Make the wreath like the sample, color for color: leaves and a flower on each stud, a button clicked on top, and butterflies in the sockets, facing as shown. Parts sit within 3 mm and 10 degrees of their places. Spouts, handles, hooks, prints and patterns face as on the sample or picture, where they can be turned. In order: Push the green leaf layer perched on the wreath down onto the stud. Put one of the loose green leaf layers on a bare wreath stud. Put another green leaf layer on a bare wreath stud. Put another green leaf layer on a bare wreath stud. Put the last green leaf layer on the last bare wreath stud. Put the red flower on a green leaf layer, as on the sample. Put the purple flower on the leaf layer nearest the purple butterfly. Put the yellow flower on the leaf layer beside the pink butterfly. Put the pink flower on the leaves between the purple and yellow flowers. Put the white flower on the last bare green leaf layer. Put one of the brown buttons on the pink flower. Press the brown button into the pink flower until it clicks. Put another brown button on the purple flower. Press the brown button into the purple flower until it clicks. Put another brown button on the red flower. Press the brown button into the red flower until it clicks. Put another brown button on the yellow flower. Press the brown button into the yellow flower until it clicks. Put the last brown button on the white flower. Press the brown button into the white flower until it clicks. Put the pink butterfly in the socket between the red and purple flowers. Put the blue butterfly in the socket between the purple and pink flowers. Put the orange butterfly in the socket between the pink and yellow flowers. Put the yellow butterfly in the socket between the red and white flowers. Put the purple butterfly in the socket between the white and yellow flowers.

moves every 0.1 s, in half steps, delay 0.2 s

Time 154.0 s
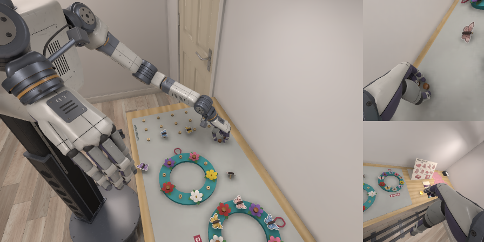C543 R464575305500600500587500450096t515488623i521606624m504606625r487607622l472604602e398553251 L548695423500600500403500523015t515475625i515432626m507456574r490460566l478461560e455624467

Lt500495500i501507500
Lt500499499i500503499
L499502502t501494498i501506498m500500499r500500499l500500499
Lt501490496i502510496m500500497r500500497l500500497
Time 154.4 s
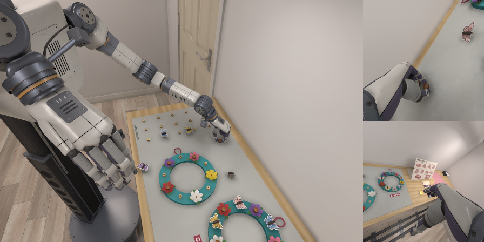C543 R464575305500600500587500450096t515488623i521606624m504606625r487607622l472604602e398553251 L548695423500600500403500523006t515469625i516439626m507456574r490460566l478461560e455624467

L500498500t501487496i502512496l501500497e504494508
L500480500m500500497r500500497
L501456496t501488497m500500497r500500497l501499498
L495440484m500500497l501500498
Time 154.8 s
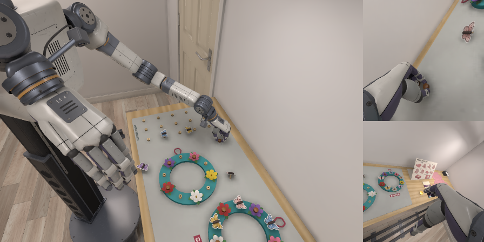C543 R464575305500600500587500450096t515488623i521606624m504606625r487607622l472604602e398553251 L548695423500600500403500523005t515468624i516441626m507456572r490460564l478460557e455623467

L488438465m500500497r500500497l500500498
L476452431m500500497r500500497l500500498
L469470406500498500500
L463486387m500500497r500499497l500499498
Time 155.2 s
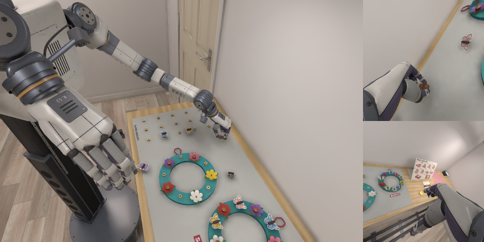C543 R464575305500600500587500450096t515488623i521606624m504606625r487607622l472604602e398553251 L547685420500600500403500524005t515468624i516441626m507456569r490460561l479460555e455622470

L463494385500498500500
L463500387m500500497l500499498
L462500389499498502500
L462504389m500499498r500499499l500499499
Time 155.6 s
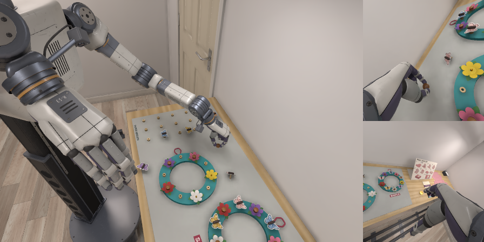C543 R464575305500600500587500450096t515488623i521606624m504606625r487607622l472604602e398553251 L540681400500600500403500522005t515468624i516441626m507456565r490459558l478459553e454626461

L465508394e500510427
L473518416e498506441
L482522444r499499499e497504457
L490520474e495502475
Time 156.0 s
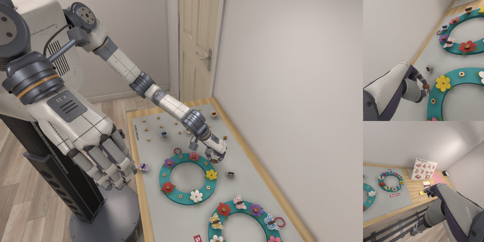C543 R464575305500600500587500450096t515488623i521606624m504606625r487607622l472604602e398553251 L533682379499600500402499521005t515468624i516441626m507455563r490459557l478458551e454629446

Le499502491
L498502499
hold
L500500500
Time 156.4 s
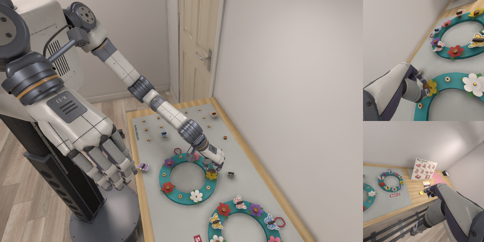C543 R464575305500600500587500450096t515488623i521606624m504606625r487607622l472604602e398552251 L531685371499600500402499521005t515468624i516441626m507455563r490458556l478458551e453630440

L503508499
L503522499
L501530498
L500528500
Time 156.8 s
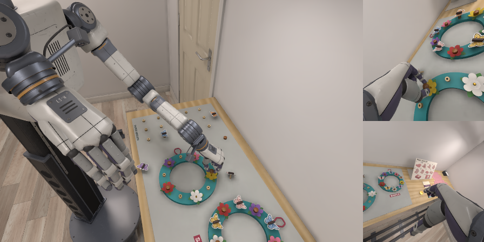C543 R464575305500600500587500450096t515488623i521606624m504606625r487607622l472604602e398553251 L531685371499600500402499521005t515468624i516441626m507455563r490458556l478458551e453630440

L500520500
hold
hold
hold
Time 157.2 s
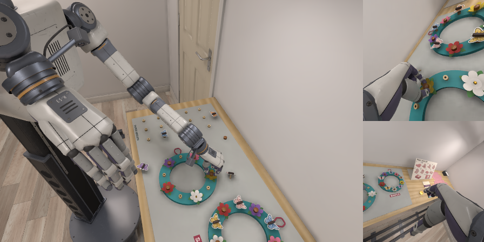C543 R464575305500600500587500450096t515488623i521606624m504606625r487607622l472604602e398553251 L531690371499600500402499521005t515468624i516441626m507455563r490458556l478458551e453630438

Lt501494498i501506498
L500498500t500499500i500501500
Lt500502500i500498500
L500496500t500504500i500496500
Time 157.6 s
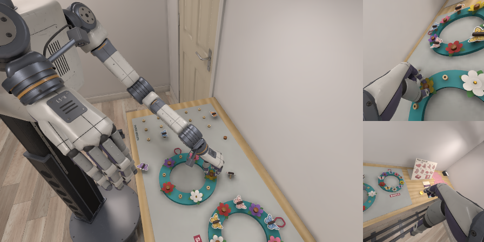C543 R464575305500600500587500450096t515488623i521606624m504606625r487607622l472604602e398553251 L531691371499600500402499521005t515468624i516441626m507455563r490458556l478458551e453630438

L500496500t500506500i499493500m500500502r500501502l500501501
L500494500i499494500m500502504r500501504l501502503
L500488500t500501500m500503506l501502506
L504480499i500499500m499500505r500501506l500501504
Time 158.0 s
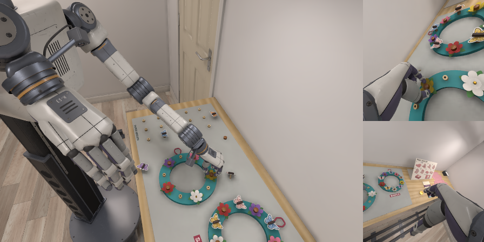C543 R464575305500600500587500450096t515488623i521606624m504606625r487607622l472604602e398553251 L531690371499600500402499522011t515472624i516436626m507455563r490458556l478458551e453630438

L521482499m499500504
L539490496r500501504l500500502
L533502496m500500502
L518508497m500500502r500500502
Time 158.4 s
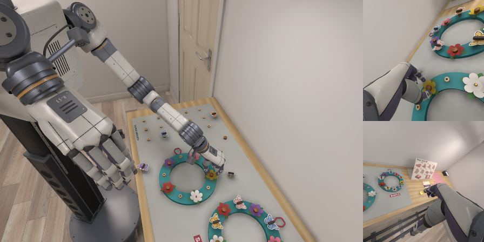C543 R464575305500600500587500450096t515488623i521606624m504606625r487607622l472604602e398553251 L532687371500600500402500521014t515473624i515432626m506456569r490460563l478460556e454630438

L504512501m500500502l501500501
L499510502m500500502l501500501
L497514501m500500502r500500501
L499516502l500500501
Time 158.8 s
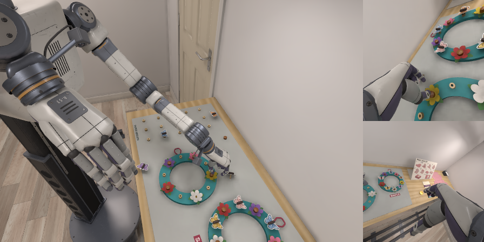C543 R464575305500600500587500450096t515488623i521606624m504606625r487607622l472604602e398553251 L537688370499600500402499522013t515473624i515432626m506457571r490460565l478460558e457628436

L499516502l500501501
Lm500499501
hold
hold
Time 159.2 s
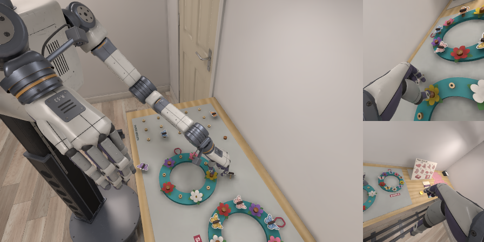C543 R463574305500600500587500450096t515488623i521606624m504606625r487607622l472604602e398553251 L537688370499600499402500522013t515473624i515432626m506457573r490460566l478461559e457628435

L499494502t501502501i500499500
L499474508t501503501
L510466533
L522472564501500498500t500501500e508492555
L529484593e509490570
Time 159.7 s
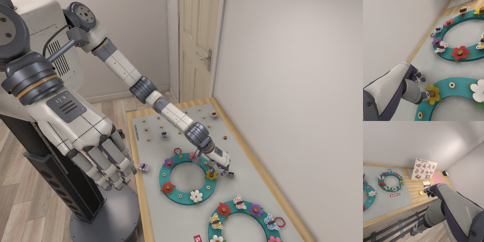C543 R464575305500600500587500450096t515488623i521606624m504606625r487607622l472604602e398553251 L537687370499600500402499522016t515475625i515432626m506456574r490460566l478461560e457628436

L534492610e507488578
L538498617
L540500618500502500500
L540500618
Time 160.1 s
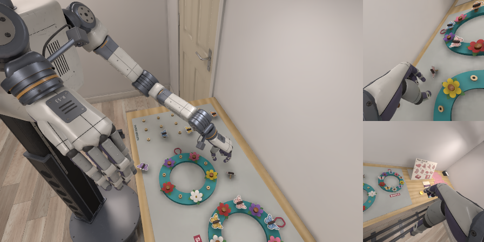C543 R463575305500600500587500450096t515488623i521606624m504606625r487607622l472604602e397553251 L542682386500600500402500521017t515476625i515431626m506456574r490460566l478461560e458626449

L538500617500502500500
L537502615
L535508612500502500500
L530518589
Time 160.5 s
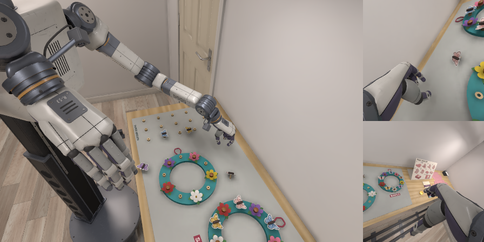C543 R464575305500600500587500450096t515488623i521606624m504606625r487607622l472604602e397553251 L549683409500600500403500523017t515476625i515431626m506456574r490460566l478461560e458623462

L521524559
L510518528
L503508509
hold
